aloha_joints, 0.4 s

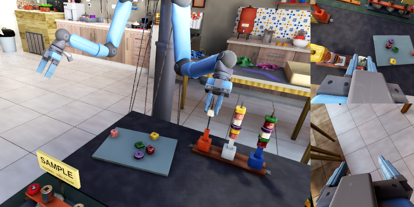R joints 0 17 99 0 -81 0, 651 -216 188, 58 0 -82, 0 -100 0, 94. L joints 68 9 108 31 -91 -45, 367 616 194, 63 16 -76, 25 -97 0, 27. Torso joints 698. Base. Camera 1034 890 536, -69 -58 -43, -66 75 6
[1.186, 0.161, 1.890, 0.546, -1.580, -0.793, 0.29, 0.000, 0.294, 1.728, 0.003, -1.407, 0.002, 1.00, 0.698, 0.000, 0.000, 0.000]

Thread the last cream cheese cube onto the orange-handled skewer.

[1.185, 0.114, 1.740, 0.548, -1.414, -0.893, 0.26, -0.001, 0.295, 1.727, 0.002, -1.407, 0.003, 1.00, 0.698, 0.000, 0.000, 0.000]
